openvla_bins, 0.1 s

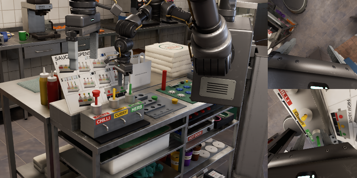R -56 -18 1612, -4 94 34, -49 -32 81, 52. L -131 -79 850, -3 94 34, -30 32 -90, 110. Base. Camera 746, 3 -94 -34

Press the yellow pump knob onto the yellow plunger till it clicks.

143 130 144 128 126 127 120 128 128 128 128 128 128 255 128 128 128
